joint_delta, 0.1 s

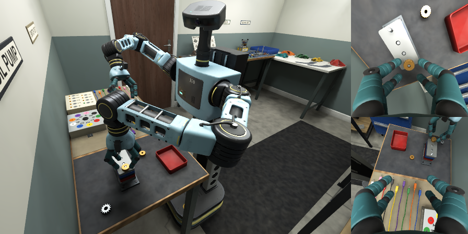R joints 138 61 -121 119 138 -63 34, 406 -111 210, -1 58 -82, 97 19 12, 69, tips 19 -43 131, 19 43 131, -19 43 131, -19 -43 131. L joints 94 43 -85 96 -86 97 -152, 505 176 107, -1 0 -100, -90 43 0, 31, tips 19 24 131, 19 -24 131, -19 -23 131, -19 24 131. Torso joints 646. Base. Camera 570 584 546, -45 -71 -54, -86 51 5

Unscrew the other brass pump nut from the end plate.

R500500500500500500500501t500500500i500500500m500500500r500500500 L496500495500490495454501t500500500i500500500m500500500r500501500 B500500500
